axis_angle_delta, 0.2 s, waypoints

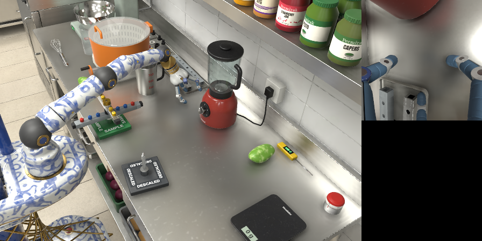R 793 119 34, 44 -30 -85, -72 44 -53, 92, tips 0 -54 147, 47 27 146, -47 26 146. Base. Camera 27 -1113 1107, 38 65 -65, 87 -49 2

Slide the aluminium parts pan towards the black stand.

position: -1.1 -0.8 -0.1; rotation: 0.28 0.41 -0.87 3.3; gripper: 9.3; thumb: 0.0 0.0 0.0; index: 0.0 0.0 0.0; middle: 0.1 0.0 0.1
base: 0.0 0.0 0.0
